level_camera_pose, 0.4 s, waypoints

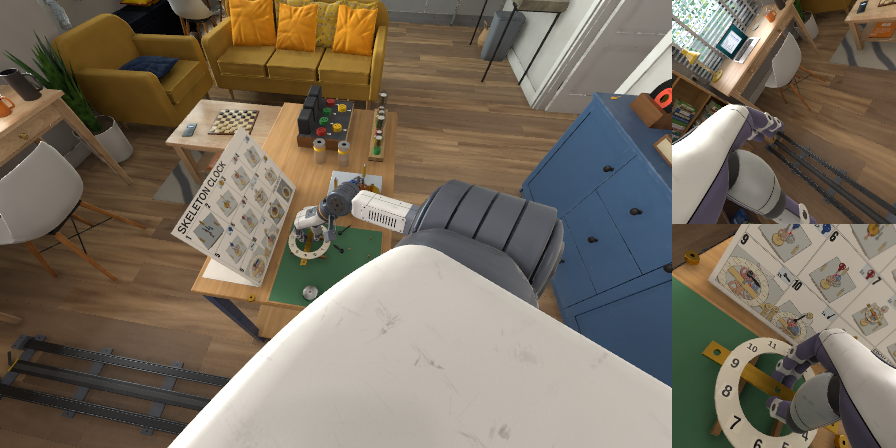R -84 704 439, 0 100 0, -99 0 16, 14, tips 16 31 124, 23 61 126, 7 61 125, -10 41 57, -22 41 51. L -477 245 113, 0 100 0, 78 0 -62, 96, tips 15 12 123, 21 -106 124, 4 -106 125, -13 -107 122, -28 -104 102. Base. Head -52 55. Camera 767, 0 82 57, 100 0 0
R479676360500600500401500516014t500500500i500500500m500500500r500500500l500500500 L381561278500600500578500438096t500500500i500500500m500500500r500500500l500500500 B500500500 E500500

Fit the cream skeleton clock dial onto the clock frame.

R487662369499600499401499516000t501508497i499496499m500497499l501499501
